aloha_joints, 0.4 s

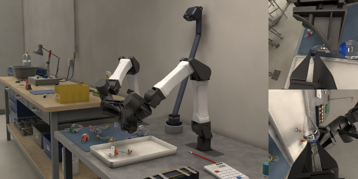R joints 34 17 109 -2 45 55, 360 75 997, 10 91 -40, -12 41 91, 18. L joints 9 4 124 14 44 105, 409 89 993, 31 -77 -55, -90 -4 -44, 12. Camera 1057 1299 1331, -51 -85 -14, -85 52 1
[0.165, 0.076, 2.160, 0.244, 0.776, 1.840, 0.16, 0.587, 0.299, 1.898, -0.031, 0.787, 0.966, 0.24]

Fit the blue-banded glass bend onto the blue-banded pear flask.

[0.165, 0.055, 2.180, 0.247, 0.779, 1.843, 0.10, 0.588, 0.299, 1.895, -0.034, 0.795, 0.972, 0.20]
